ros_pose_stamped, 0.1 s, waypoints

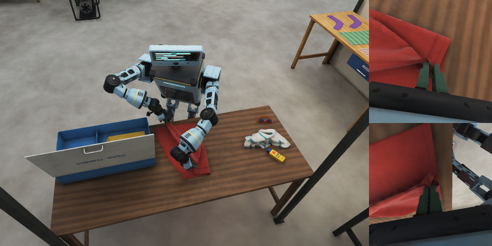R 306 -13 91, -19 35 -92, -86 -51 -2, 2. L 604 287 75, -28 46 -84, 86 52 0, 8. Base. Camera 1459 440 1488, -64 -17 -75, -29 96 3
right_pose: {position: {x: 0.3059, y: -0.0133, z: 0.0905}, orientation: {x: -0.853, y: 0.482, z: 0.171, w: 0.106}}
right_gripper: {position: 0.0021}
left_pose: {position: {x: 0.6044, y: 0.2865, z: 0.0751}, orientation: {x: -0.473, y: -0.835, z: -0.137, w: 0.245}}
left_gripper: {position: 0.0084}
base: {forward: 0.0000, left: 0.0000, turn_left: 0.000}

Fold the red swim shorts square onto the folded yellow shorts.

right_pose: {position: {x: 0.3113, y: -0.0262, z: 0.0797}, orientation: {x: -0.851, y: 0.482, z: 0.179, w: 0.106}}
right_gripper: {position: 0.0012}
left_pose: {position: {x: 0.6060, y: 0.2874, z: 0.0738}, orientation: {x: -0.471, y: -0.836, z: -0.141, w: 0.243}}
left_gripper: {position: 0.0063}
base: {forward: -0.0004, left: 0.0002, turn_left: 0.000}
